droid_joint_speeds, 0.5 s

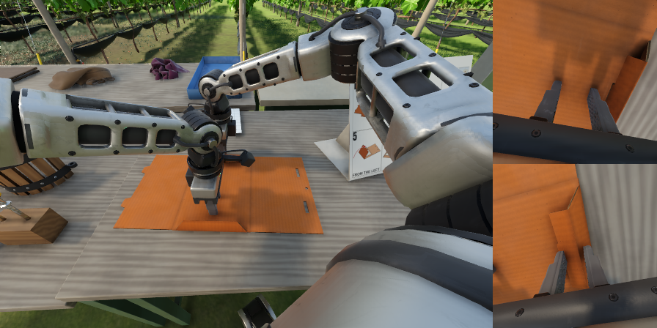R joints 106 35 -123 82 -72 70 -16, 511 -218 30, -2 1 -100, 82 -57 -2, 26. L joints 105 -13 -117 79 -67 64 -41, 373 -122 15, 0 0 -100, -82 57 0, 38. Torso joints 302. Base. Head -33 44. Camera 107 -44 400, 61 -39 -69, -54 -84 0

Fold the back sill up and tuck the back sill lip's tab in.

[-0.02, -0.02, 0.00, -0.09, 0.00, -0.01, -0.06, 0.85, 0.00, 0.00, 0.00, 0.00, 0.00, 0.00, 0.00, 0.63, 0.000, 0.000, 0.000, 0.000, 0.00, 0.00]
